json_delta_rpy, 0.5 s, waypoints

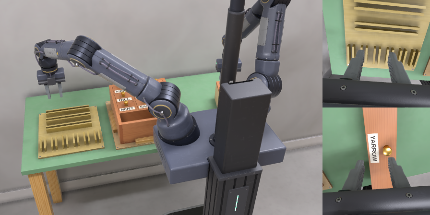R 354 -184 172, 0 0 -100, -20 -98 0, 40. L 406 606 206, 0 0 -100, -1 -100 0, 40. Base. Camera -1039 509 1147, 78 -21 -59, -26 -97 0

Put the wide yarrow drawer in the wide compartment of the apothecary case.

{"right": {"position": {"x": -0.5, "y": -23.5, "z": -0.2}, "rotation": {"roll": -0.4, "pitch": 0.1, "yaw": -1.0}}, "left": {"position": {"x": 0.1, "y": 0.4, "z": -0.2}}, "base": {"forward": 0.1, "left": 0.0, "turn_left": 0.0}}
